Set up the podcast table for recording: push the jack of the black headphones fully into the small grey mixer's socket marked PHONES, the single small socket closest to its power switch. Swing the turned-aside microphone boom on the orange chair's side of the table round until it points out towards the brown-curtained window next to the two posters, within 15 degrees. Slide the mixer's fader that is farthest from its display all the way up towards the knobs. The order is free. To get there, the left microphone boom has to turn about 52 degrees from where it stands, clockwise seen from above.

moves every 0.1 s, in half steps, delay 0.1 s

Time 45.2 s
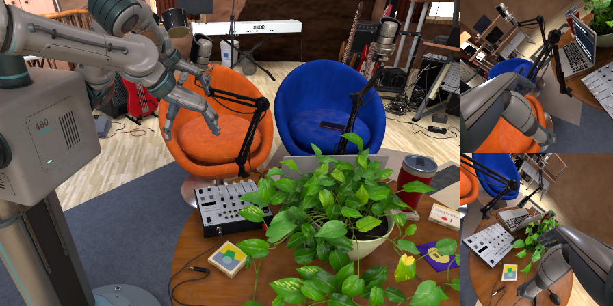C532 R478591421500600499593501538093t515490622i521603619m504605623r487605619l472601598e399516351 L472605524500600501407501463093t515510622i521397619m504395623r487394619l472398598e440523441

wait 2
Ri501500500r500493502l500498501
Ri502500500m501500500r500464501l501481507
Rm502500500r501442485l504457503
Rm502500500r503439464l509440482
Ri501500500r504461462l509452467
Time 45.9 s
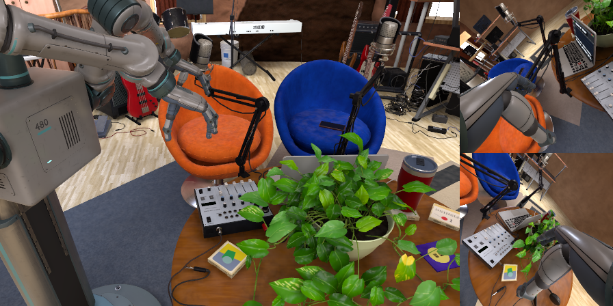C532 R478591421499600499593501538093t515490622i523603619m505605623r487558615l474571605e399516351 L472605524500600501407501463093t515510622i521397619m504395623r487394619l472398598e440523441

Rr503484472l507474470
Rl503492483
Rl502498495
R502502498r500499498l501500498
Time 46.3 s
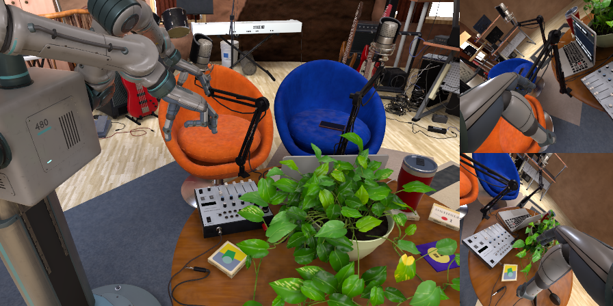C532 R478591421499600499593501538093t515490622i524603619m506605623r491532580l481533572e399516351 L472605524500600501407501463093t515510622i521397619m504395623r487394619l472398598e440523441

R507508495502502500500r500499498
R517518488504506502500
R528532477506510505500e528520485
R537548467508512505500r500500499e538530476
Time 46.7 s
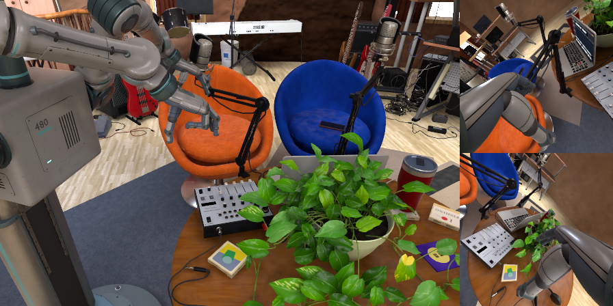C532 R481593420498600501594501535093t515490622i524603619m506605623r491531579l482533571e402518350 L472605524501600501407501463093t515510622i521397619m504395623r487394619l472398598e440523441

R544564458509514507500e545536472
R547580452511518509500e549544470
R543602446511520511500e551554469
R538622439511520511500e551564467
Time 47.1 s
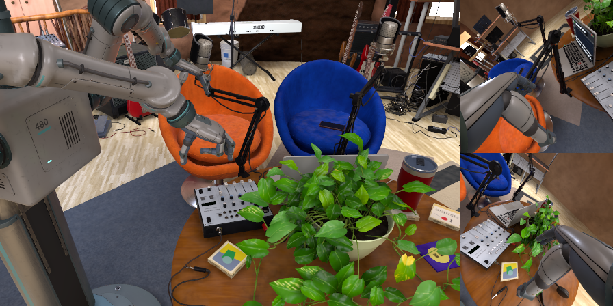C532 R490609411492599510597505524093t515490622i524603619m506605623r491531579l482533571e413528343 L472605524500600501407501463093t515510622i521397619m504395623r487394619l472398598e440523441

R526640432511522513500e552574465
R513658431509522515500e550584464
R498672436507516513500e545592468
R495666449502496500500e542592482
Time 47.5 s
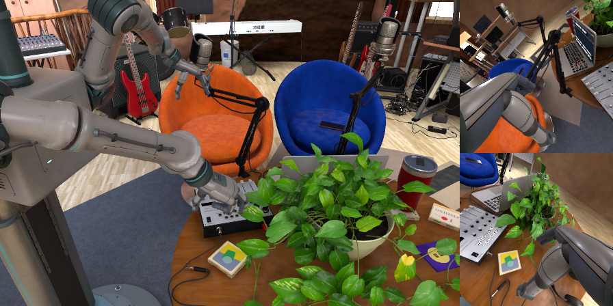C532 R495641397484597519598515509093t515490622i524603619m506605623r491531579l482533571e424547335 L472605524500600501407501463093t515510622i521397619m504395623r487394619l472398598e440523441

R502636480496466484500e536578497
R507596513490440473500e533560513
R503566532491424469500e528542523
R490554541491418471500e524538522
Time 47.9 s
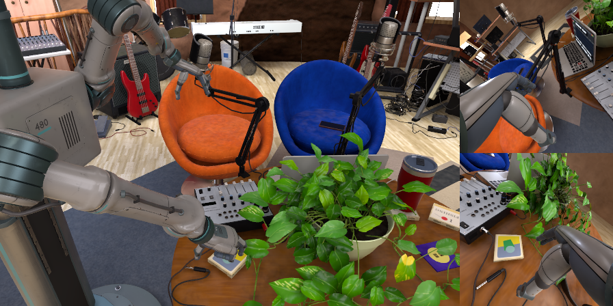C532 R495668394491599512592504539093t515490622i524603619m506605623r491531579l482533571e432560338 L472605524500600501407501463093t515510622i521397619m504395623r487394619l472398598e440523441

R474550540492420477500e520536520
R463550533491424485500e516534518
R458546524491432489500e514530517
R455542514492442495500e512524517
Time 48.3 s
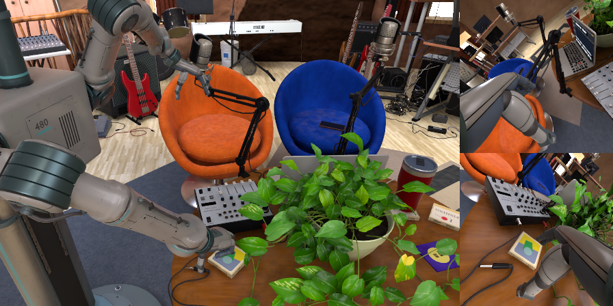C532 R489679402501600504555496584093t515490622i524603619m506605623r491531579l482533571e436568342 L472605524500600501407501463093t515510622i521397619m504395623r487394619l472398598e440523441

R459536508494452497500e510518517
R468528503494462499500e507514513
R478518500496476500500
R490508499498488500500
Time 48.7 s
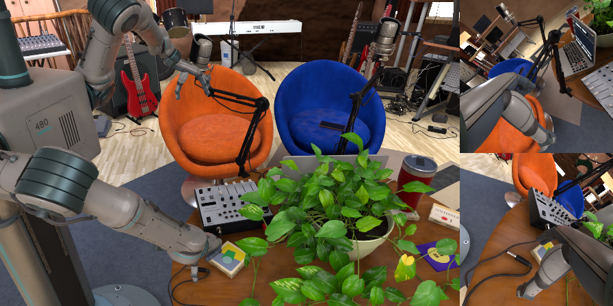C532 R481686403503600500524499597093t515490622i524603619m506605623r491531579l482533571e437571345 L472605524500600501407501463093t515510622i521397619m504395623r487394619l472398598e440523441

R496502500
hold
hold
hold
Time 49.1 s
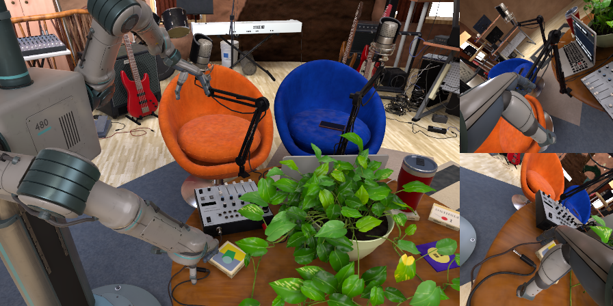C532 R480687403503600500521500598093t515490622i524603619m506605623r491531579l482533571e437571345 L472605524500600501407501463093t515510622i521397619m504395623r487394619l472398598e440523441

Le521518490
Le546544480
Le556558477
L502500500e556564481
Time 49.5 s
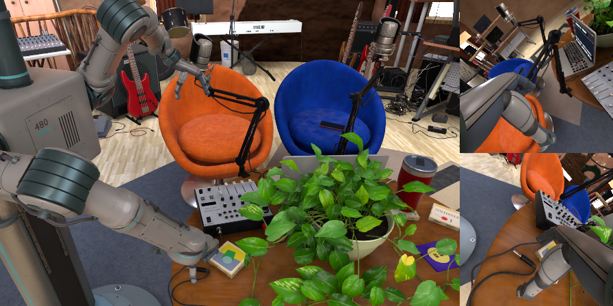C532 R480687403503600500521500598093t515490622i524603619m506605623r491531579l482533571e437571345 L472605524500600501407501463093t515510622i521397619m504395623r487394619l472398598e447531437

Le552566485
Le549568489
L500500500e547570492
Le544574498
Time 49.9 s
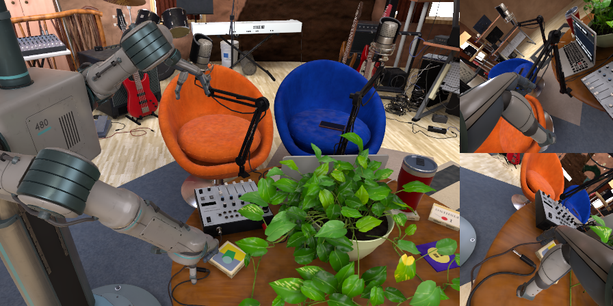C532 R480687403503600500521500598093t515490622i524603619m506605623r491531579l482533571e437571345 L472605524500600501407500463093t515510622i521397619m504395623r487394619l472398598e458546435

L500500502e540576502
Le538580506
R500500500 L500498500e531578509
Le527576513
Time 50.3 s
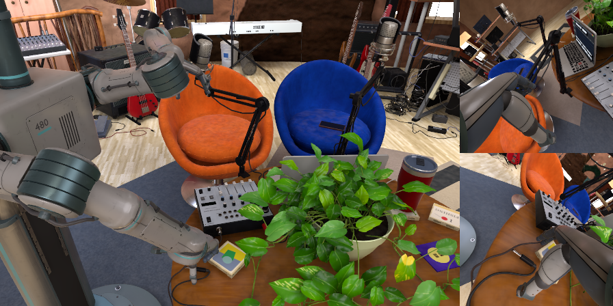C532 R480687403503600500521500598093t515490622i524603619m506605623r491531579l482533571e437571345 L472605524500600501407500463093t515510622i521397619m504395623r487394619l472398598e466563436

L500500500500500498500e523576516
Le518574518
Rt500507500i500494502m500493500e500502498 L502502498500498500500e512572517
Rt500512500i500490503m500488500 L507504491498496502500e502558504
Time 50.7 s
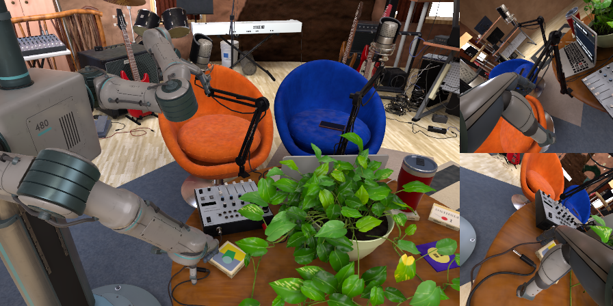C532 R480687403502600500521500598093t515492622i524602620m506604623r491531579l482533571e437571345 L472605524500600501407500463093t515510622i521397619m504395623r487394619l472398598e470580439

Rt500512500m500488500 L512510481496492504500e490542483
Rt500511500i500490502m500488500 L519518466493486507500e477554470
Rt500512500i500488501m500488500 L526524456491480511500
Rt500510500i500489501m500488500 L526530460489474515500e466574473
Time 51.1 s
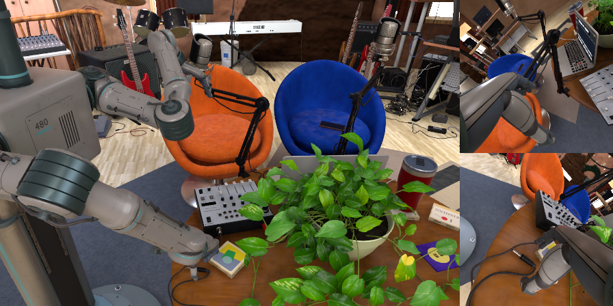C532 R480687403503600500521500598066t515507622i524588623m506588623r491531579l482533571e437572345 L476609517495600496412493453093t515510622i521397619m504395623r487394619l472398598e465593434

Rt500508500i500487500m500488500 L521528470486472517500e473558487
Rt500506500i500488500m500488500 L514528483484470517500
Rt500505500i500489500m500489500 L509528491484470517500
Rt500506500i500495500m500494500 L505528494486472517500
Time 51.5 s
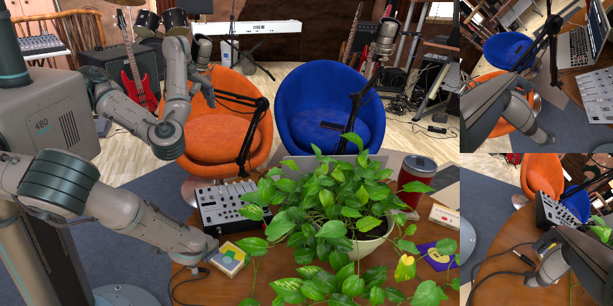C532 R480687403503600500521500598042t515516622i524573623m506573623r491531579l482533571e437571345 L479615512484597483426477437093t515510622i521397619m504395623r487394619l472398598e461602432

Rt500507500i500495500m500496500 L504526496487472515500
Rt500508500i500497500 L506522499487474515500
Rt500499500i500497500m500498500 L504520498489478513500
Rt501511497i499492499m500493498r500499497l501499498 L502514498493484509500
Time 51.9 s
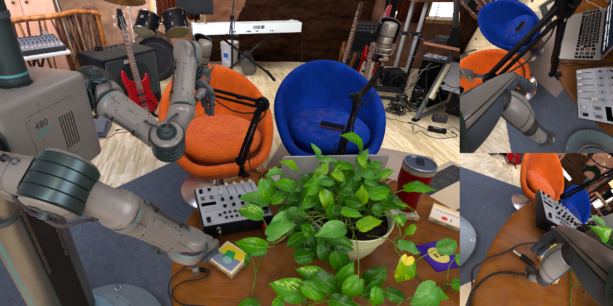C532 R480687403503600500521500598031t515523622i524568623m506569623r491531579l482533571e437571345 L480620511478593469443462427093t515510622i521397619m504395623r487394619l472398598e462604434

Rt500502500i500499500m500499500r500500499l501500500 L502508498497490506500
Rt501513497i499495499m500495498r500500498l501500499
Rt499499501i500504501m500504501r500500501l500500501
Rl500500501
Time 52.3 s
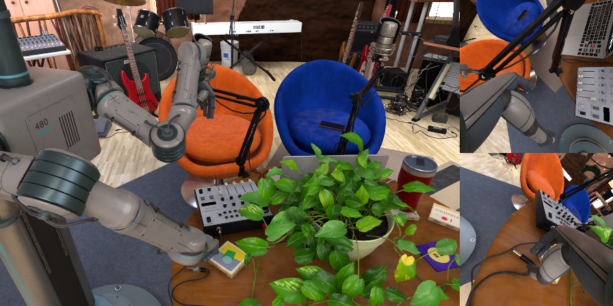C532 R480687403503600500521500598018t516531621i523564623m506565622r492531577l482532569e437571345 L480621510477592467448460425093t515510622i521397619m504395623r487394619l472398598e462604434

Ri501504500
Lt501500500i500499500
Lt520493502i501493497m500496499r500499500
Lt548462497i502483492m500485496r499492497l499498499
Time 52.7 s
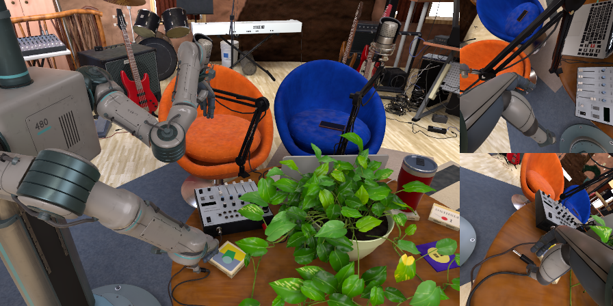C532 R480687403503600500521500598027t515527622i524568623m506569623r492531579l482532570e437571345 L480621510477592467448460425093t520509623i521395618m504394623r487394619l472398598e462604434

Lt558432480i504471481m500467485r498483491l495492495
Lt536412460i504474480m500467482r496475483l491486489
Lt494419455i503483485r496475480l491485486
Lm501490491l494491490
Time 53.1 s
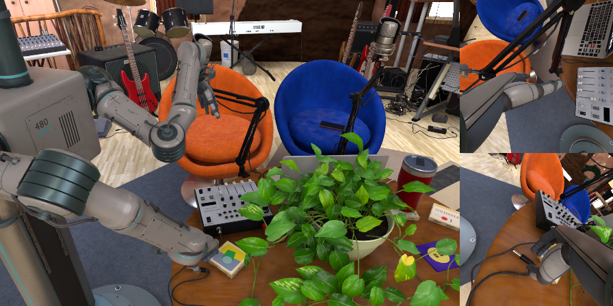C532 R480687403503600500521500598027t515527622i524568623m506569623r492531579l482532570e437571345 L480621510477592467448460425043t577420589i526365598m504359606r484369604l464386588e462604434

Lt481478487m501493493l497496495
Lt492496499i501503503m500505504r500499499
Lt495507509i502511510m500548522r501526518l500508507
Lt490515515i502521516m500597506r505577518l505541520
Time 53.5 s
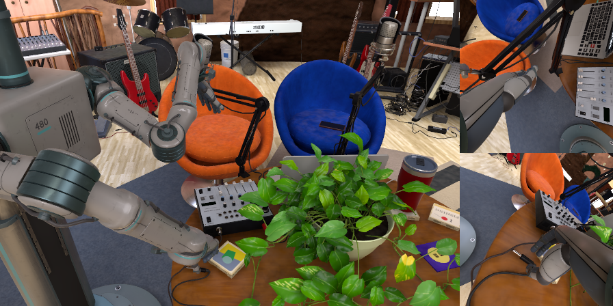C532 R480687403503600500521500598027t515527622i524568623m506569623r492531579l482532570e437571345 L480621510477592467448460425018t556400579i527367600m504367612r483367602l461383585e462604434

Lt481520515i502518513m501602469r507600488l515575505
Lt481515509i502512508r507581457l518576478
Lt486507503i501506504r504540454l509550465
Lt494503501i500506503r502511478l508519472
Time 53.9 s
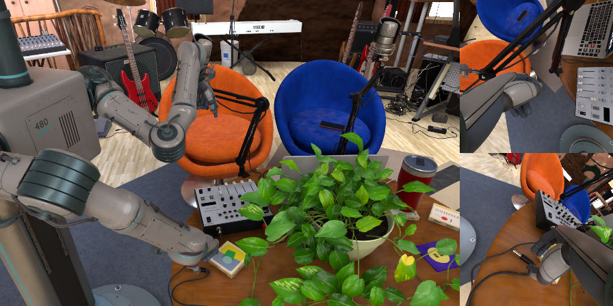C532 R480687403503600500521500598027t515527622i524568623m506569623r492531579l482532570e437571345 L480621510477592467448460425000t535419594i530385613m505469583r491471579l476468578e462604434

Lt499503502m500503491r501502491l506503488
Lt500503501r500501497l501501497
L505500509498500500500r500501497l501500497
L514500517t500501499r500501497l501500498
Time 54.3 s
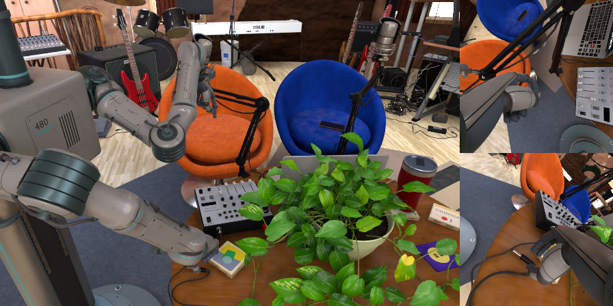C532 R480687403503600500521500598027t515527622i524568623m506569623r492531579l482532570e437571345 L481621511477591467448460425000t533422595i529390615m506471575r492473571l480471566e462604435

L525500531t499500500
L532502541t499500500r500500498e522508544
L530500545
L524500546502502500500
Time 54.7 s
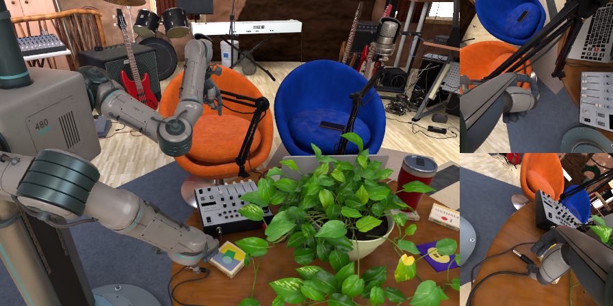C532 R480687403503600500521500598027t515527622i524568623m506569623r492531579l482532570e437571345 L487621519476591466448459425000t533422595i529390615m506471574r492474569l481471564e467604443

L518500546502506498500
L516500548500508498500
L519498550500506500500
L524500548500506500500i500497499
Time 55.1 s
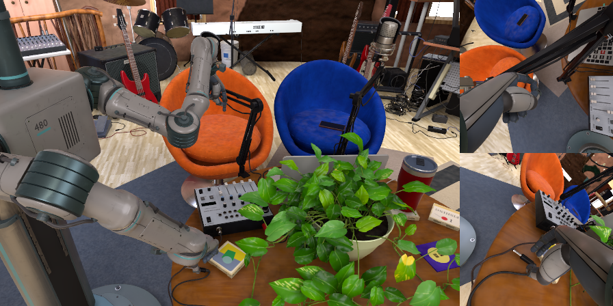C532 R480687403503600500521500598027t515527622i524568623m506569623r492531579l482532570e437571345 L490621529475591468444459428000t532422595i529392616m506471574r492474569l481471564e471602453

L526500543500506498500i500497499e510500547
L527500535500506498500i500497499
L522500524502504500500i500497499
L515500513i500497498
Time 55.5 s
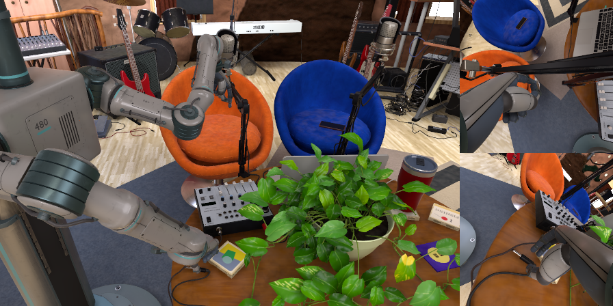C532 R480687403503600500521500598027t515527622i524568623m506569623r492531579l482532570e437571345 L495621537474591469441459430000t532422595i529390616m506471574r492474569l481471564e473602461

hold
L504500500
Li501498499
Li501499499
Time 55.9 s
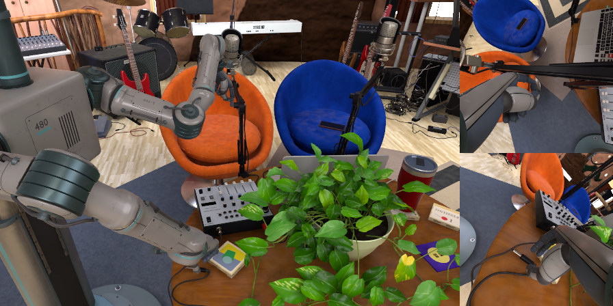C532 R480687403503600500521500598027t515527622i524568623m506569623r492531579l482532570e437571345 L496621538474591469441460430000t532422595i528389615m506471574r492474569l481471564e473602462

Li501499500
L496500500
L486500499i502499500
L470500497i501501500
L450500495500502500500i500502501
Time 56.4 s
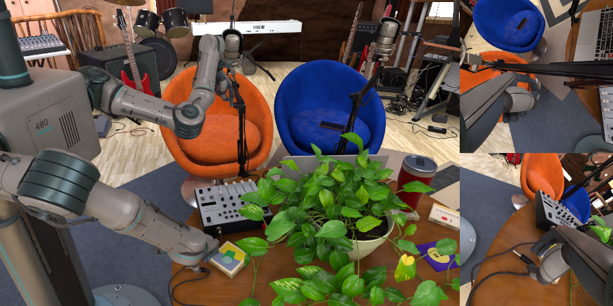C532 R480687403503600500521500598027t515527622i524568623m506569623r492531579l482532570e437571345 L494621538474592469441460430000t532422595i530388615m506471574r492474569l481471564e473602461

L440504492498506500500
L443508487498510500500e498496478
L458514478498518498500
L475520471498528498500
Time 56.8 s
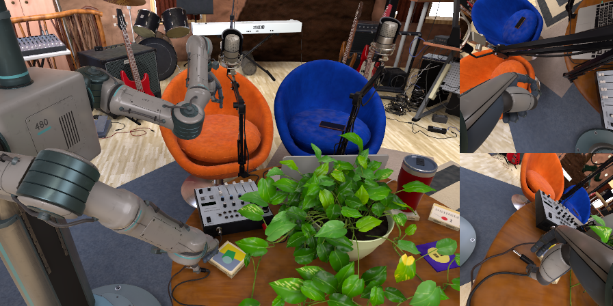C532 R480687403503600500521500598027t515527622i524568623m506569623r492531579l482532570e437571345 L482623535473592470436460434000t532422595i529390616m506471574r492474569l481471564e472600456

L487524465498534498500
L494526461498536498500
L496526461498536496500
L495526463498536496500
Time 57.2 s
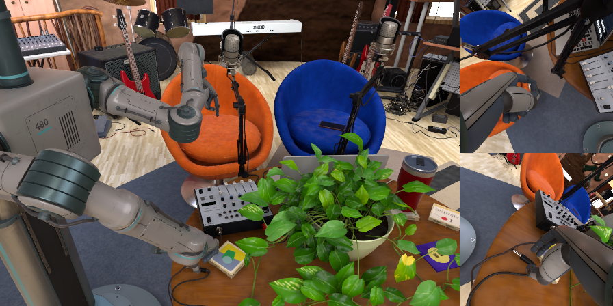C532 R480687403503600500521500598027t515527622i524568623m506569623r492531579l482532570e437571345 L479628527469592477421461453000t532422595i529390616m506471574r492474569l481471564e471598448

L495526463498536498500e489498467
L496528461498536498500e489496471
L496528461496536496500e491490471
L498528462496538496500e490490475
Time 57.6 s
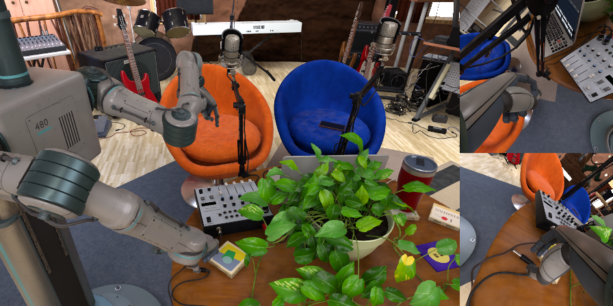C532 R480687403503600500521500598027t515527622i524568623m506569623r492531579l482532570e437571345 L478634519466593485410464478000t532422595i529390616m506471574r492474569l481471564e468597441

L499530466498536496500e488496475
L503534472498536496500e491498485
L508540479498536498500e495502493
L514546483498536498500e494510495
